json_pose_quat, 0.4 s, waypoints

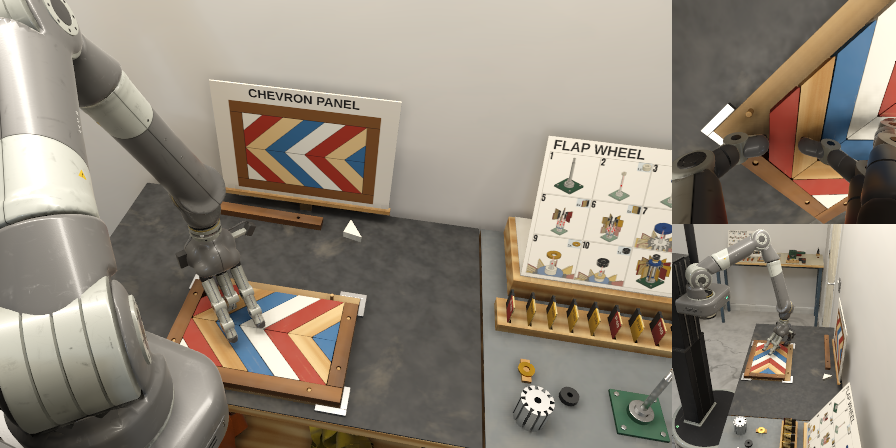R 481 164 883, -4 -6 -100, -53 -84 7, 35, tips 0 -30 158, 30 121 160, 0 28 160, -30 120 160. Base. Camera -117 -325 1794, 68 26 -69, 38 -92 3
{"arm": {"position": [0.481, 0.164, 0.883], "rotation": [0.033, 0.960, -0.279, -0.010], "gripper": 0.035, "thumb": [0.000, -0.030, 0.158], "index": [0.030, 0.121, 0.160], "middle": [0.000, 0.028, 0.160], "ring": [-0.030, 0.120, 0.160]}, "base": [0.000, 0.000, 0.000]}

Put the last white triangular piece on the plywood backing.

{"arm": {"position": [0.541, 0.140, 0.916], "rotation": [0.012, 0.988, -0.154, -0.016], "gripper": 0.034, "index": [0.030, 0.125, 0.157], "ring": [-0.030, 0.124, 0.157]}}
